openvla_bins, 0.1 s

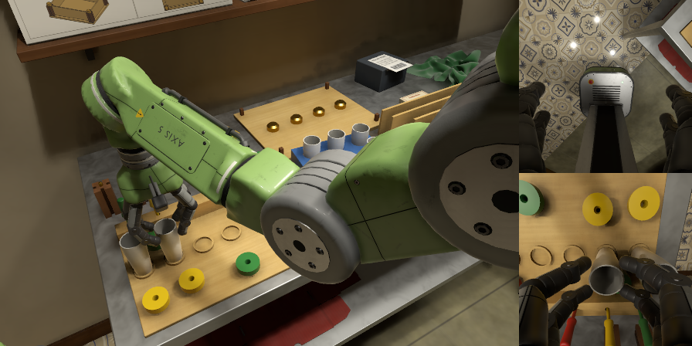R -163 93 630, 6 77 63, -89 33 -32, 29, tips 19 -22 147, 18 23 147, -18 23 147, -18 -23 147. L -180 224 273, 6 77 63, 39 -60 70, 126, tips 18 74 147, 18 -74 147, -18 -74 147, -18 74 147. Base. Camera 554, -6 -77 -63

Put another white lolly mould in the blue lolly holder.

128 129 128 128 128 128 39 128 129 128 128 127 128 128 127 128 128 129 128 128 128 128 128 128 128 255 128 128 128 128 128 128 128 128 128 128 128 128 128 128 128
